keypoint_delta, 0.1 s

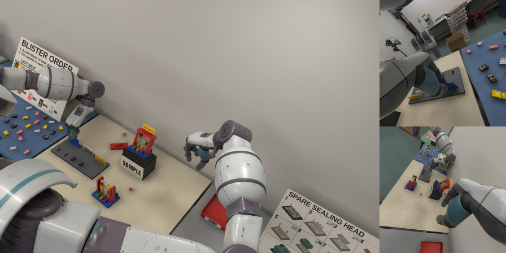R 178 945 881, 0 100 1, -67 0 74, 16, tips 22 32 153, 23 84 155, 9 54 92. L -357 1210 1197, -7 99 -11, 32 13 94, 0, tips 22 -45 153, 27 -62 154, 9 -54 83. Base. Camera 1274, 11 66 75, 99 -17 0

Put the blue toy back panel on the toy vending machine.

R500500500t500499500i500500500m500500500 L500500500t502481493i502513495m500500497 B500500500
